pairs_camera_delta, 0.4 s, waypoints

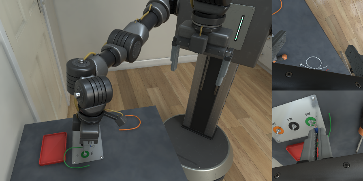R -150 164 638, -22 78 59, 16 63 -76, 5. L 153 -46 540, -1 78 62, 84 34 -42, 110. Camera 603, 1 -78 -62

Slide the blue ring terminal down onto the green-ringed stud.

R: position x=-9 y=+3 z=+1 rotation rx=+0.1 ry=-22.1 rz=-17.0 grip=-5 | L: position x=+0 y=+0 z=+0
